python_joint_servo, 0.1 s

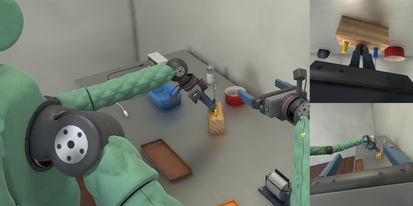R joints -31 53 48 127 -52 49 -47, 537 -511 420, 66 74 -7, 74 -67 -4, 110. L joints 58 2 -58 59 62 -61 -26, 962 -233 85, 23 -57 -79, 93 37 0, 9. Torso joints 791. Camera -671 -771 1090, 79 37 -49, 39 -92 -8
right.servo_j([-0.537, 0.930, 0.839, 2.224, -0.916, 0.854, -0.823])
right.gripper.move(0.110)
left.servo_j([1.012, 0.033, -1.012, 1.036, 1.089, -1.063, -0.456])
left.gripper.move(0.009)
torso.move(0.791)

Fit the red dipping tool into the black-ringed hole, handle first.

right.servo_j([-0.536, 0.931, 0.837, 2.223, -0.915, 0.853, -0.823])
left.servo_j([1.013, 0.030, -1.013, 1.029, 1.092, -1.067, -0.458])
left.gripper.move(0.000)
